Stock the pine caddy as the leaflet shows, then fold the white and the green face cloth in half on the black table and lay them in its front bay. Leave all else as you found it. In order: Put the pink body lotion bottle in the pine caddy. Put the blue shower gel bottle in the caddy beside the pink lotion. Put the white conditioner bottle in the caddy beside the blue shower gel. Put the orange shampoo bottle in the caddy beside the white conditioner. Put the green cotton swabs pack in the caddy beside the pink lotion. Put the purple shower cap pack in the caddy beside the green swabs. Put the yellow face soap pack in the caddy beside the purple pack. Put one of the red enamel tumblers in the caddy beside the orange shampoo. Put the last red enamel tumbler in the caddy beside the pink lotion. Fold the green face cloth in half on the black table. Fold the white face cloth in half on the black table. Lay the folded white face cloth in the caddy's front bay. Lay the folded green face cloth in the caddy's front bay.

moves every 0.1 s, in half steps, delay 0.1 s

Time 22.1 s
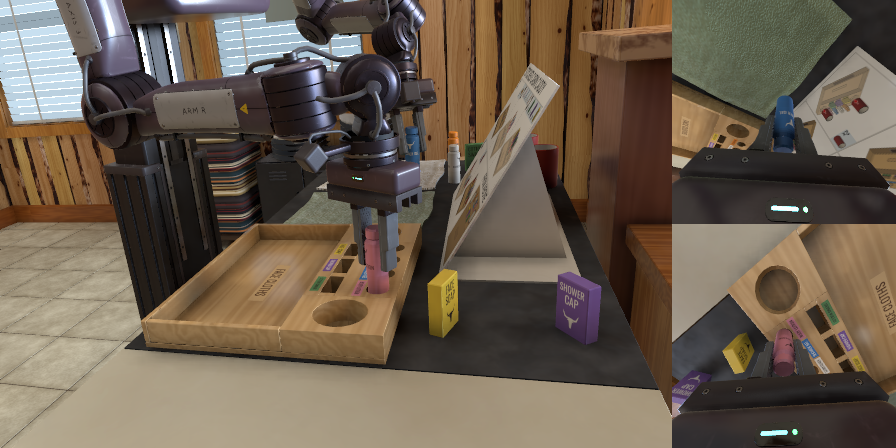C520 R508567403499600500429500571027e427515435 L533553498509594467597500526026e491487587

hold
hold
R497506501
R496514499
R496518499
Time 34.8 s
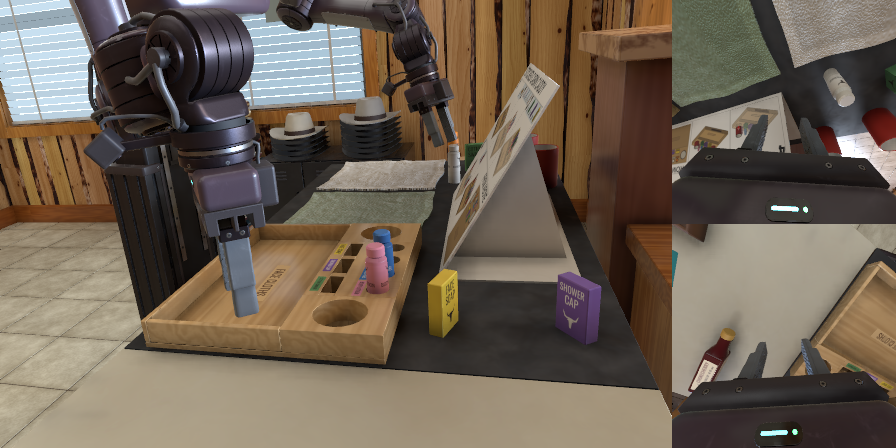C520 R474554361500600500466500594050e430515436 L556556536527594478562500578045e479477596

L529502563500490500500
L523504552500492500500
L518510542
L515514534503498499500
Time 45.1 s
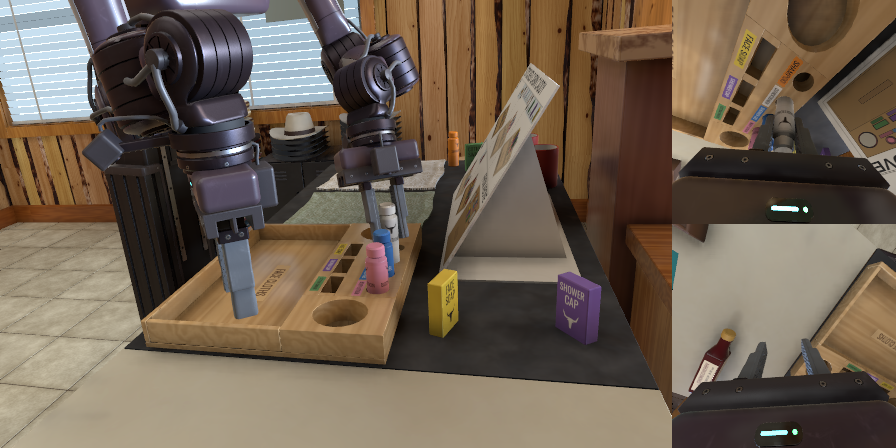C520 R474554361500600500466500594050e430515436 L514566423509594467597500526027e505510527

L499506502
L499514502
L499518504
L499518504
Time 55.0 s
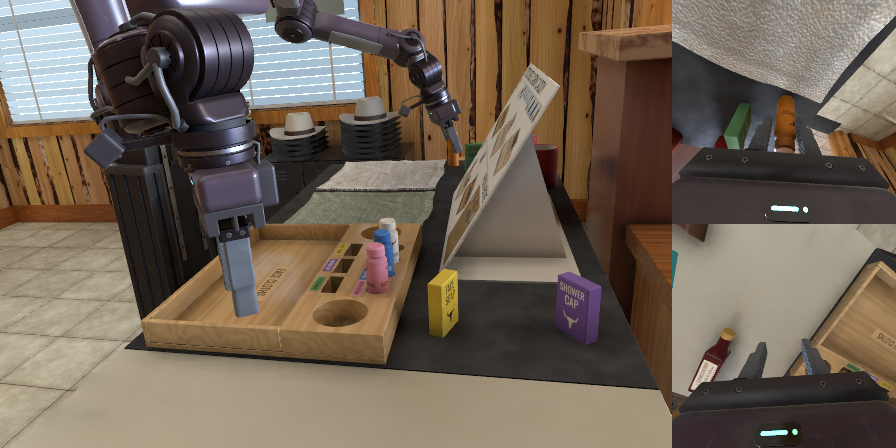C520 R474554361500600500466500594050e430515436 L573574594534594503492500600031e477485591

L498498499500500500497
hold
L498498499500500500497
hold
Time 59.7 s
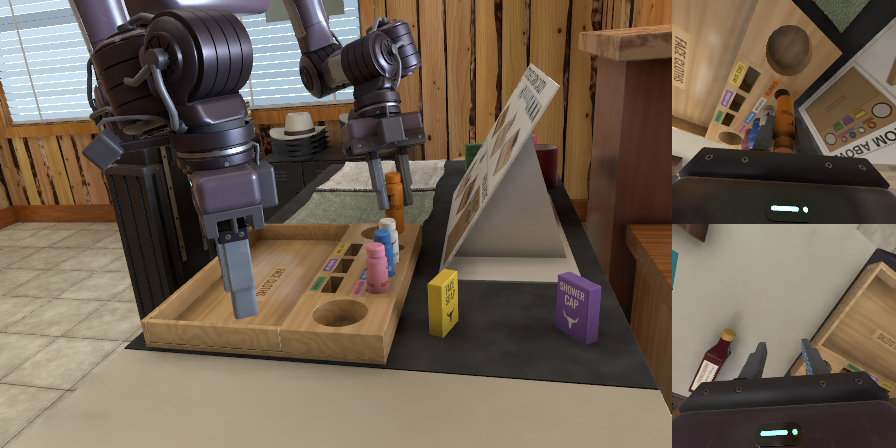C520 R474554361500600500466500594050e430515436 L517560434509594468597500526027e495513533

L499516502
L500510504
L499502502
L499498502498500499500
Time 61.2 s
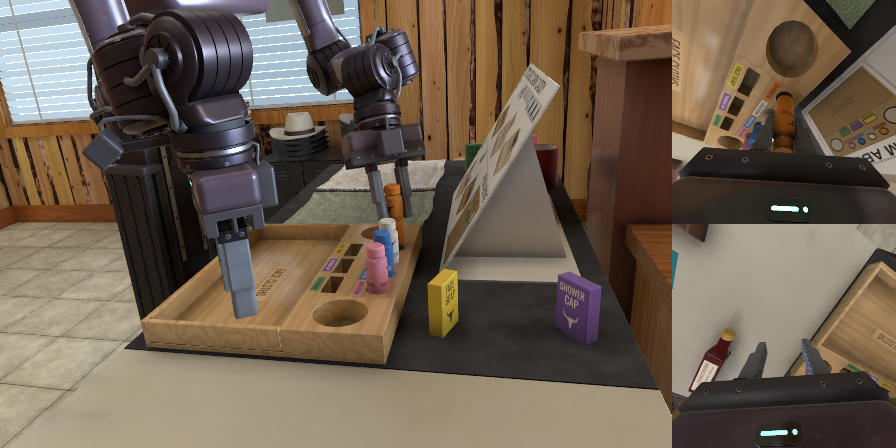C520 R474554361500600500466500594050e430515436 L517563434509594467597500526027e497512536

L499510504
L499510502
L499510502
L499508502
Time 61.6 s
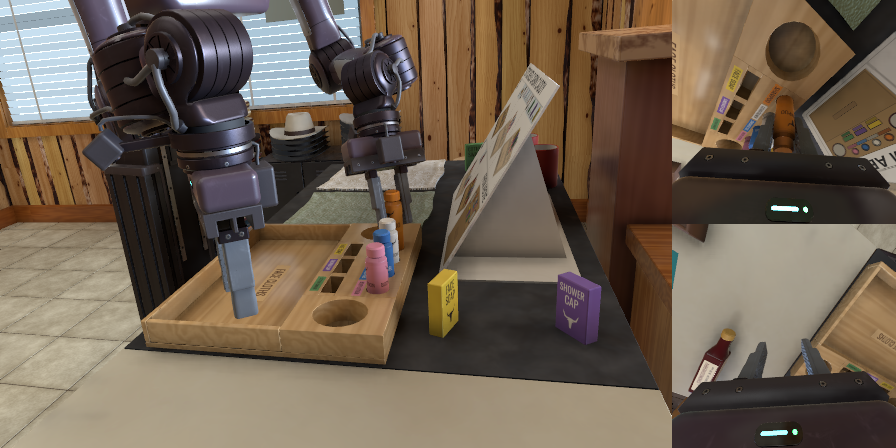C520 R474554361500600500466500594050e430515436 L517566434509594467597500526027e499512537

L499504502
hold
hold
L499506502
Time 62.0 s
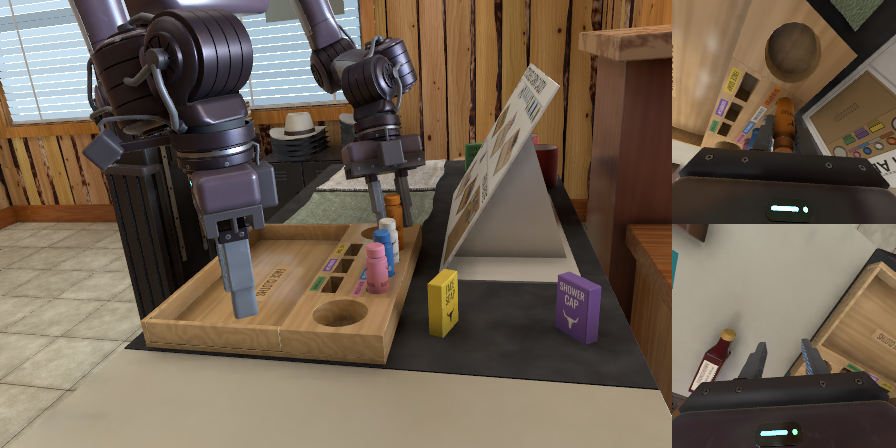C520 R474554361500600500466500594050e430515436 L517567434509594467597500526027e499512537

L499514502
L499516502
L501516503
L500516504
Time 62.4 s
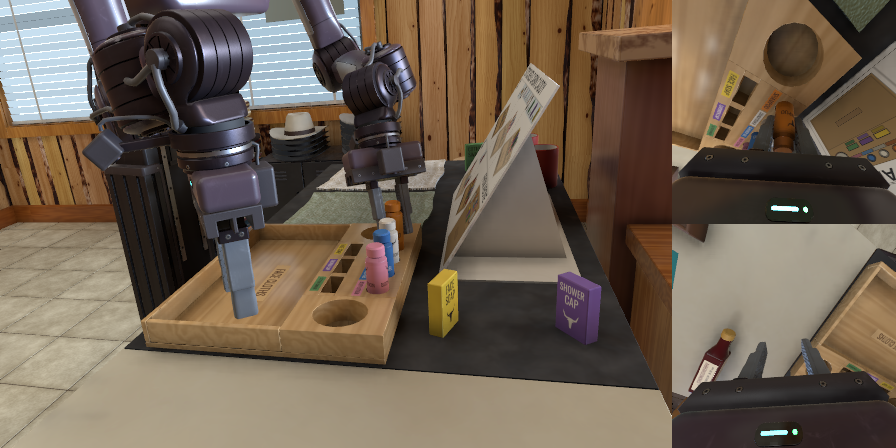C520 R474554361500600500466500594050e430515436 L517570434509594467597500526027e500511538

L499514504
hold
hold
hold
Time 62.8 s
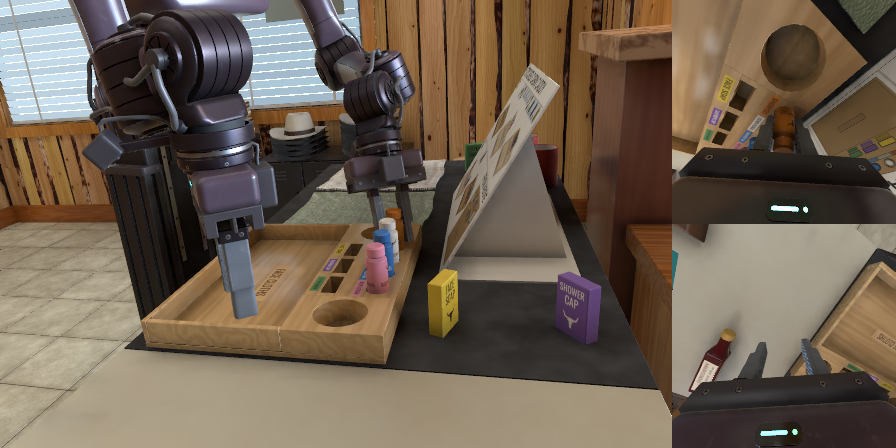C520 R474554361500600500466500594050e430515436 L517572434509594466597500526027e501511538

L499500504500500500516
hold
hold
hold
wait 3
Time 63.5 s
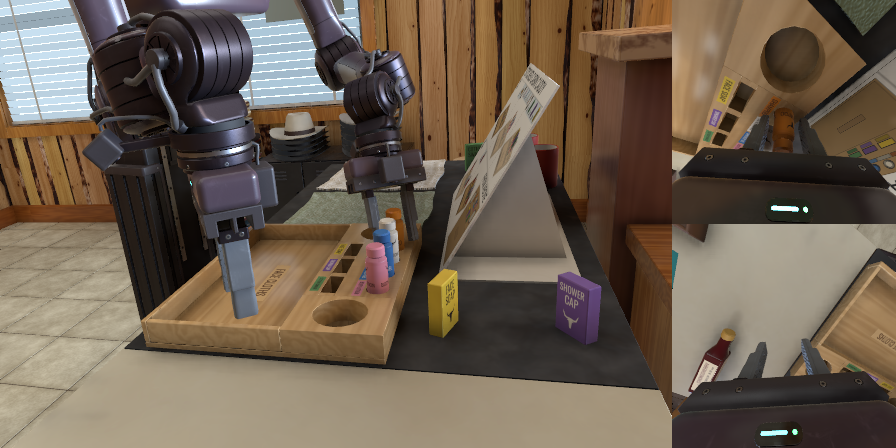C520 R474554361500600500466500594050e430515436 L517572434509594467597500526043e501511538

hold
hold
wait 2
L499488502
L499476502
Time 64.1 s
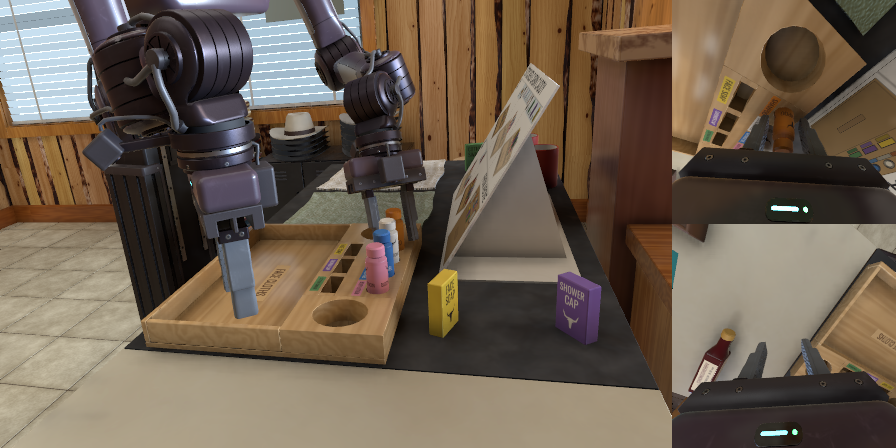C520 R474554361500600500466500594050e430515436 L517572434509594467597500526043e501511538

L499462504
L499452504
L501448509
L502450516502498501500
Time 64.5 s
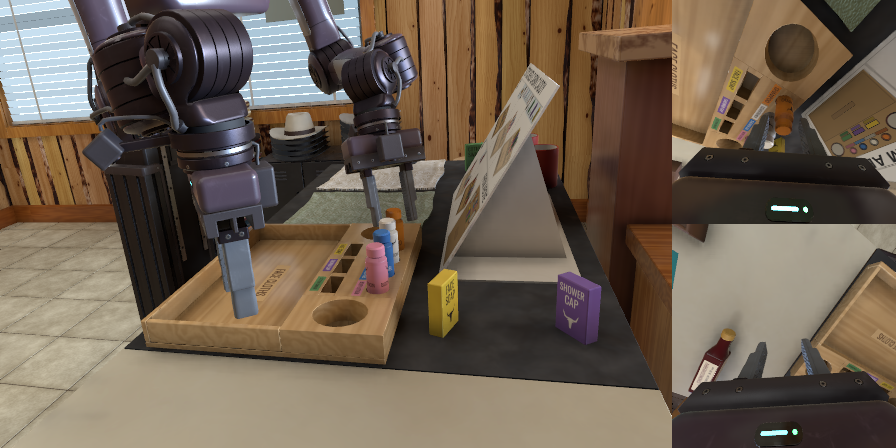C520 R474554361500600500466500594050e430515436 L517562435509594466597500526043e496513536

L508460533500492500500e465508495
L515476555500486500500
L521490577500482500500
L525496589500478500500
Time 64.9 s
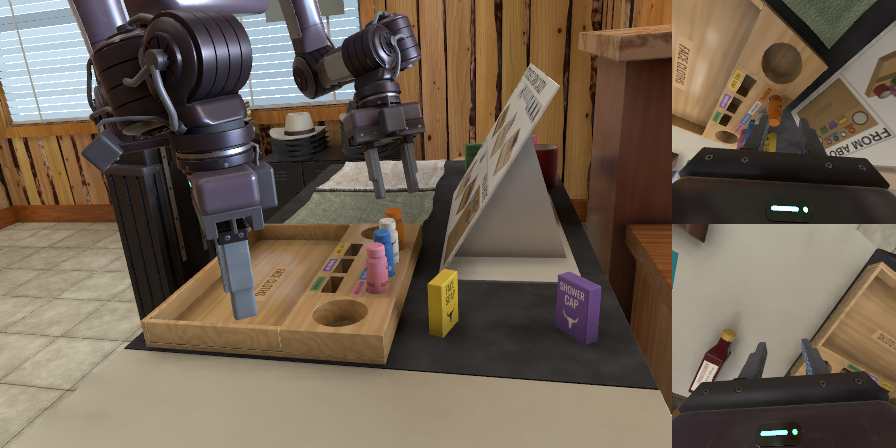C520 R474554361500600500466500594050e430515436 L520556446512594468594500535043e488514541

L527498595500476500500
L526498596500474500500
L526498598500474500500
L526500598500476500500
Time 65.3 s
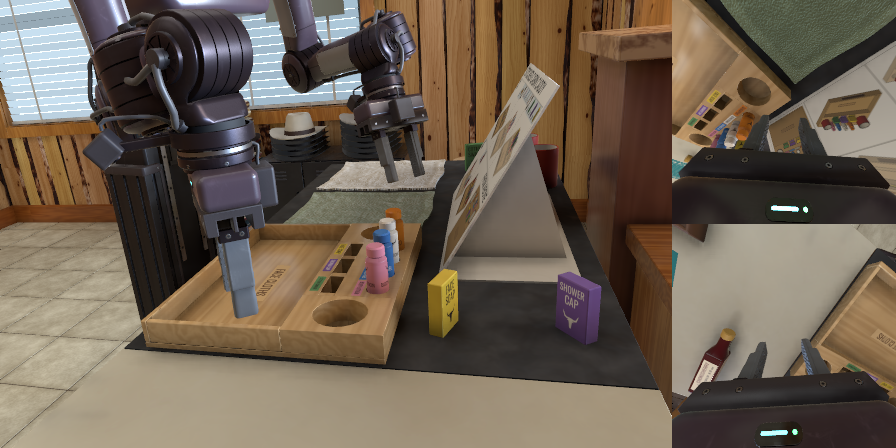C520 R474554361500600500466500594050e430515436 L526555465517594470586500550043e483512553

L526500596502476501500
L528500597502474501497e482466566
L529500595501474498500e482458568
L531500596501476498500e477458560
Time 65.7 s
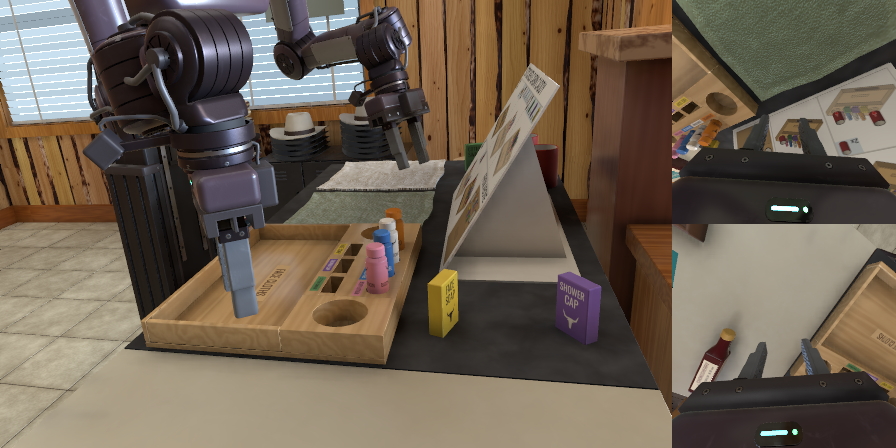C520 R474554361500600500466500594050e430515436 L532555487522594474575500566043e478505569

L534500595500474500500
L536500594500474500500
L539502593500474500500
L541504592500474500500
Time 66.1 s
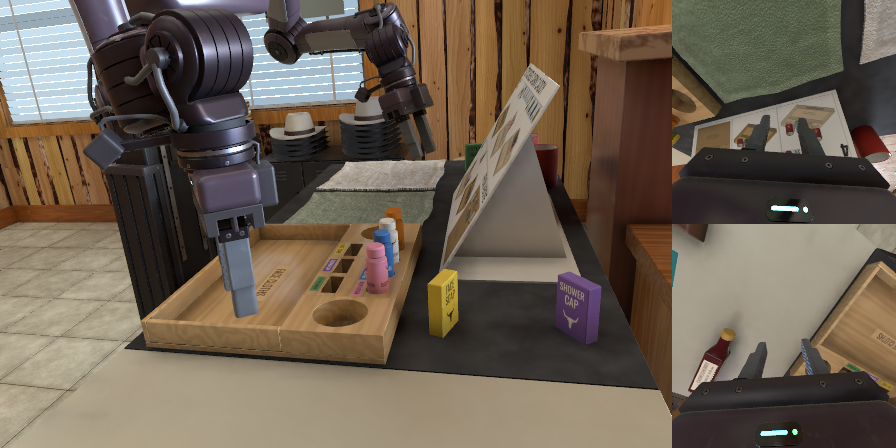C520 R474554361500600500466500594050e430515436 L541556510527594479559501581040e471494582

L544504590501472498500
L546504589503472499500
L546504589502474501500
L549504588500474500500
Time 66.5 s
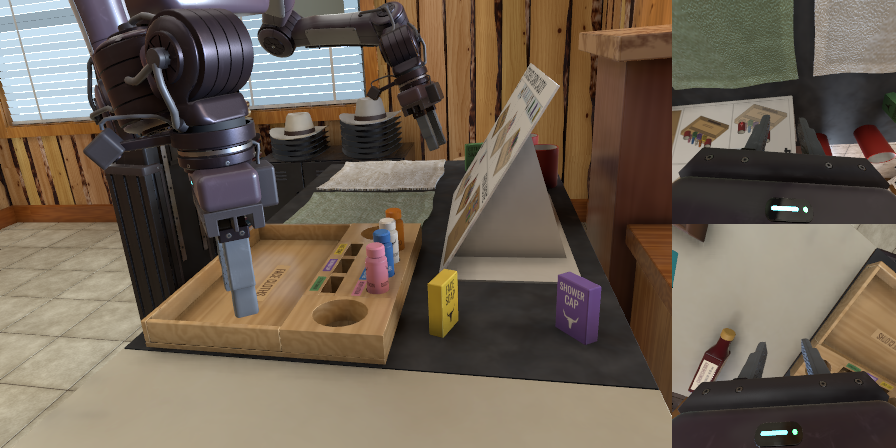C520 R474554361500600500466500594050e430515436 L552557530531594486541500591040e468491585

L547504587500472500500
L547504587501472498500
L547504587501474498500
L547504587500474500500
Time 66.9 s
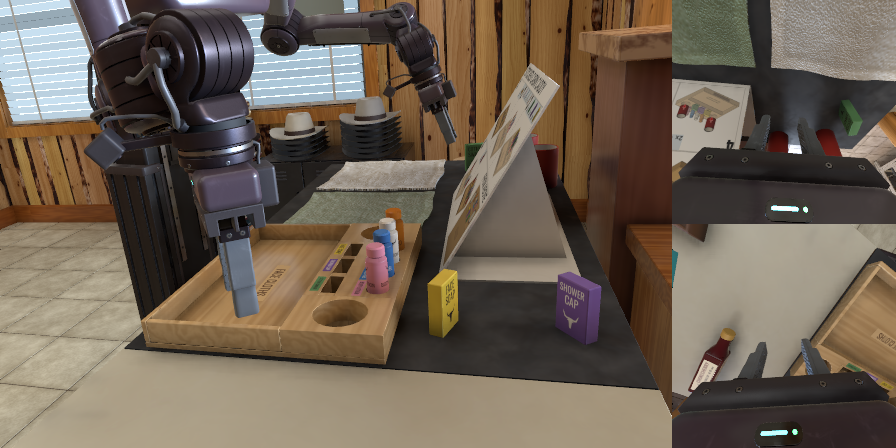C520 R474554361500600500466500594050e430515436 L563558550534594492521501598040e470491585

L545502582500474500500
L540502574502476501500
L534504561503482499500
L528506548501488498500
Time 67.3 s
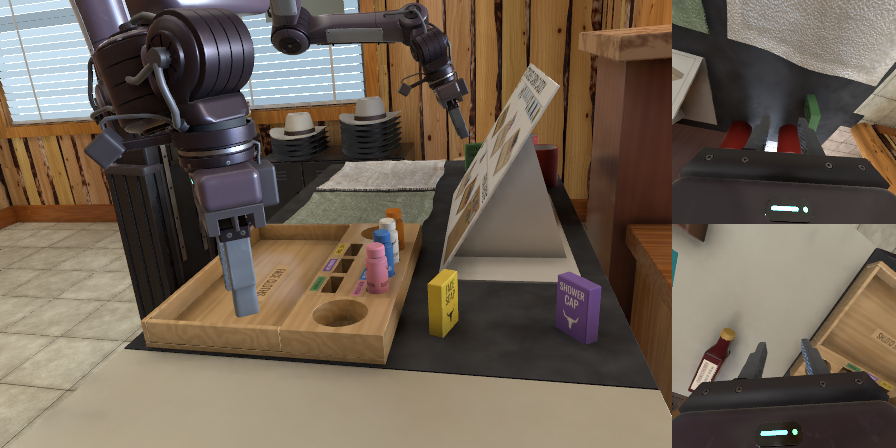C520 R474554361500600500466500594050e430515436 L572559566534594498504500600040e475491586

L526508538500492500500
L526510532
L528512528
L526512526
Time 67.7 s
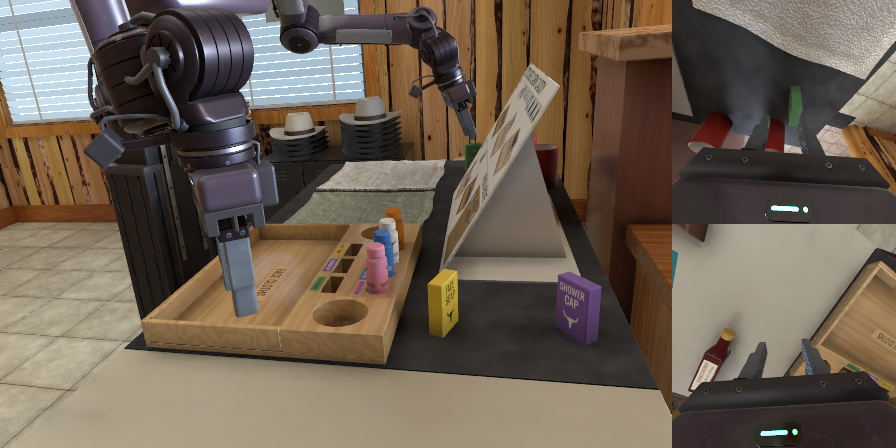C520 R474554361500600500466500594050e430515436 L579562574534594499500501600040e481490586

L518510520
L512506513501500498500
hold
hold
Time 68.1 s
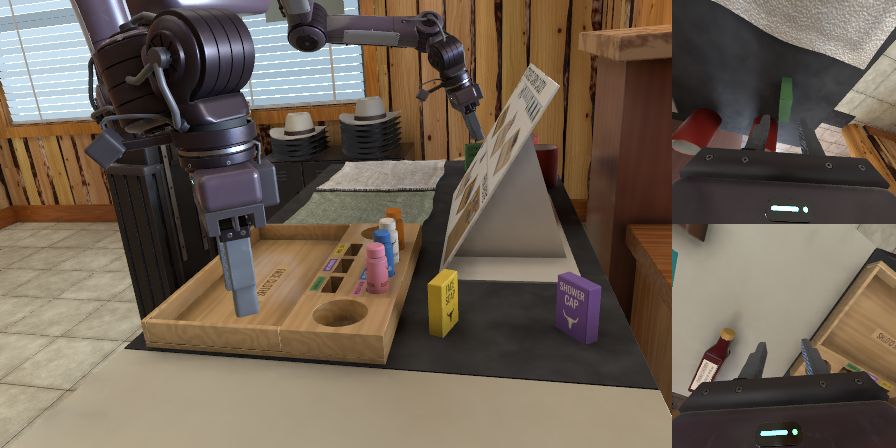C520 R474554361500600500466500594050e430515436 L583564577534594500500500600040e484490586

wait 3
L497498497
hold
hold
L496498499
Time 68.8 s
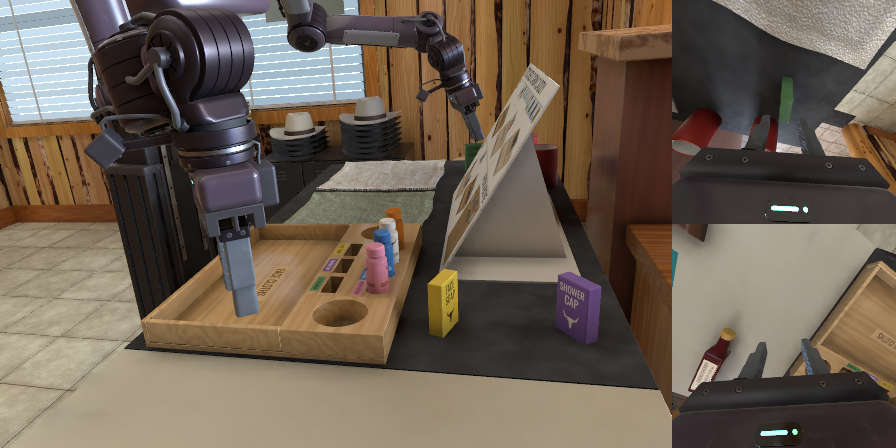C520 R474554361500600500466500594050e430515436 L582564577534594500500500600040e483490586

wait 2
L500506500
L499514502
L499520502
L498526499
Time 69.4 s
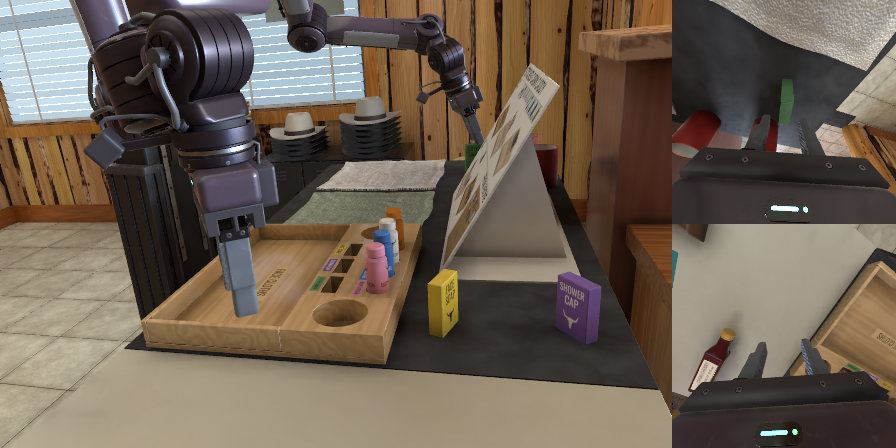C520 R474554361500600500466500594050e430515436 L582567577534594500500500600040e484491585

L498530499
L498530499
L498522499
L498514499
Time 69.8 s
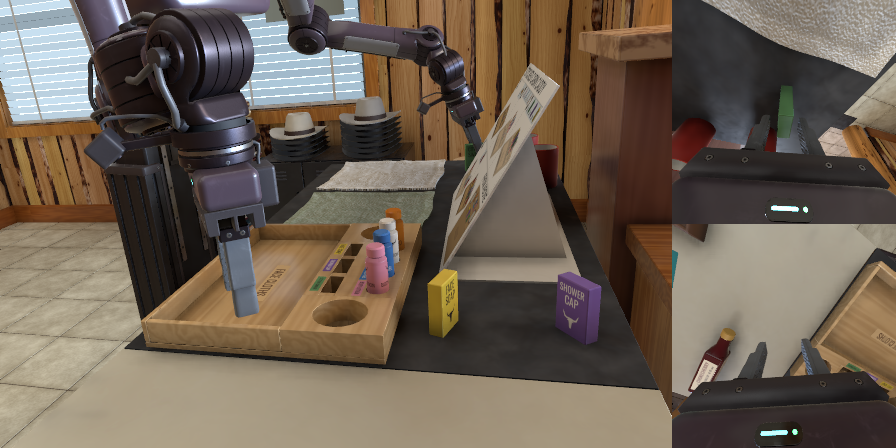C520 R474554361500600500466500594050e430515436 L583573577534594500500500600040e484492584

hold
hold
hold
hold
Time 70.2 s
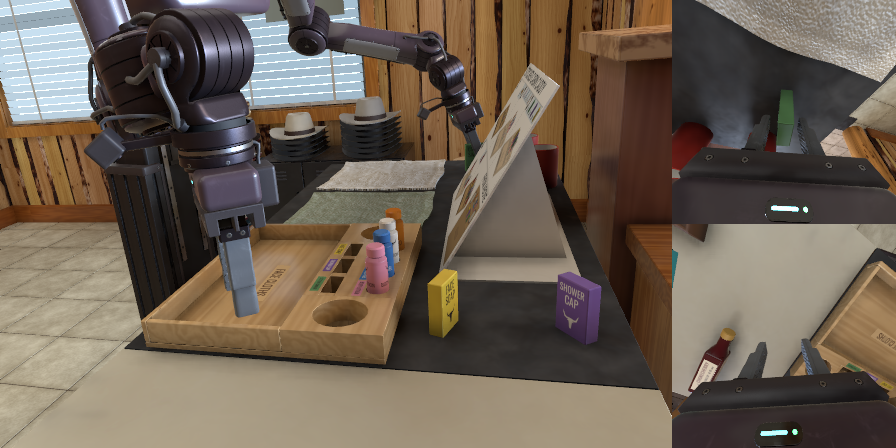C520 R474554361500600500466500594050e430515436 L583575577534594500500500600040e484492584

L498498499500500500497
L498498499500500500496
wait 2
L497498501500500500497
hold
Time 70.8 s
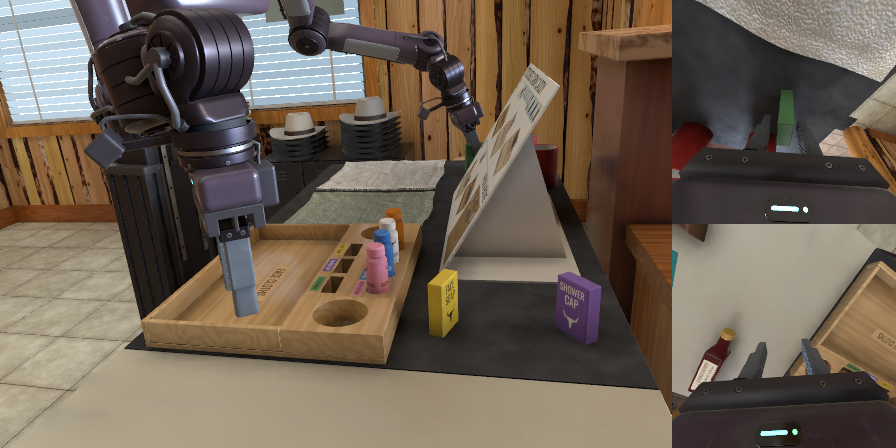C520 R474554361500600500466500594050e430515436 L583575577534594500500500600033e485492584

L498498499500500500497
hold
L496498499500500500497
hold
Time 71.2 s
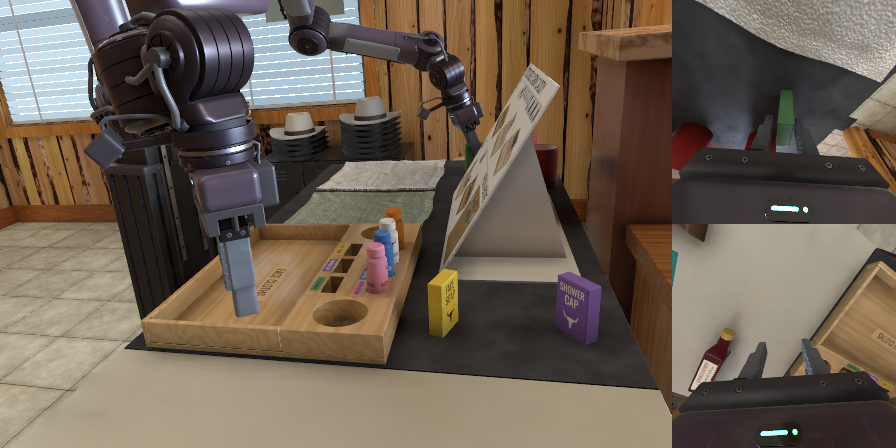C520 R474554361500600500466500594050e430515436 L583575577534594500500500600027e485492584

L498498499501500498497
hold
L496498499500500500497
hold
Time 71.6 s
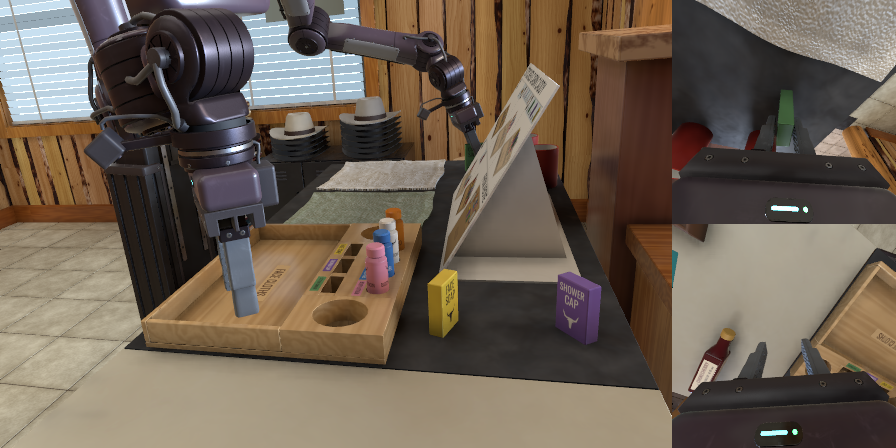C520 R474554361500600500466500594050e430515436 L582575577534594500500500600021e484492584

L498496499500500500497
hold
L498498499500500500497
hold
hold
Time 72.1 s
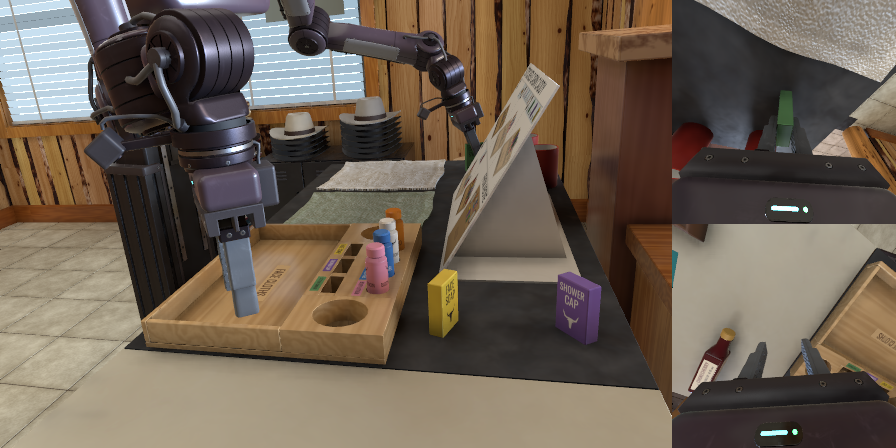C520 R474554361500600500466500594050e430515436 L582575577534594500500500600018e484492584

hold
L496486500
L494474500
L490462498
L487454495e490486513
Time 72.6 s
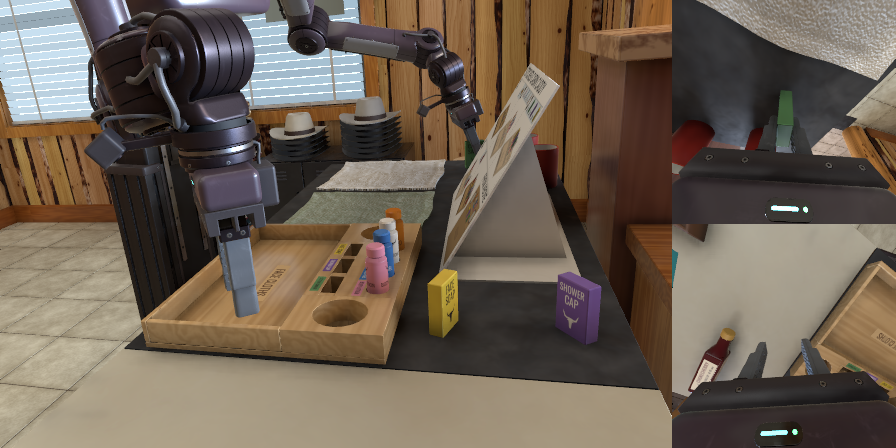C520 R474554361500600500466500594050e430515436 L582572577534594500500500600018e483491585

L479454483500506500500
L468460472500512500500
L452474458500520500500
L441486442500526500500
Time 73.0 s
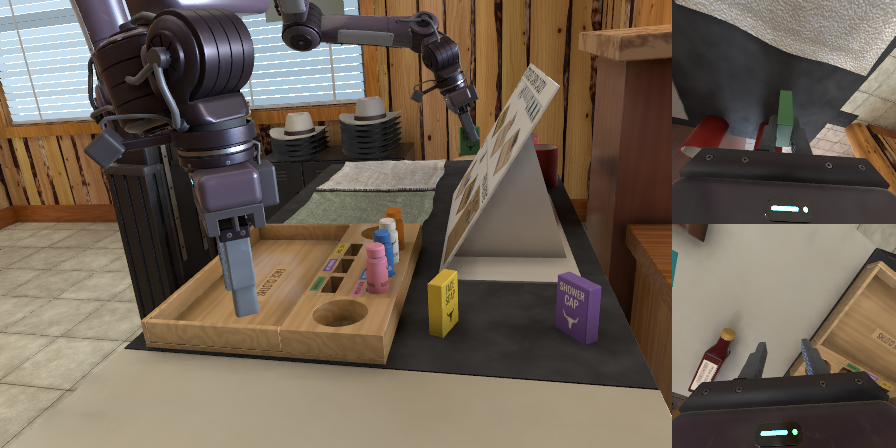C520 R474554361500600500466500594050e430515436 L577562573534594498507500600018e477489587

L434492433500532500500
L430492427500534500500
L429494423500534500500
L430494421498534499500
